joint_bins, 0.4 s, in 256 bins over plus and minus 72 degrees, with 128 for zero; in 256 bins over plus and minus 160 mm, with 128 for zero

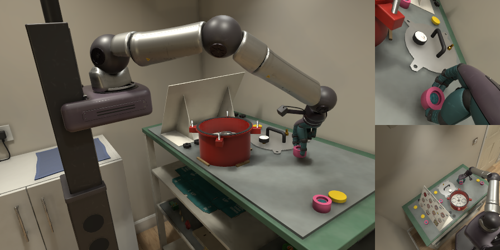R joints 54 86 39 50 -3 53 -99, 601 -281 58, 0 0 -100, 61 79 0, 38, tips 15 18 125, 24 72 125, 6 71 125, -10 40 59, -21 40 53. Torso joints 877. Base. Camera -138 -818 471, 45 83 -33, 86 -50 -8

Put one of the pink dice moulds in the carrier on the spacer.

137 106 134 155 122 144 111 61 128 129 128 128 128 128 128 128 128 128 129 127 128 129 126 128 128 128 128
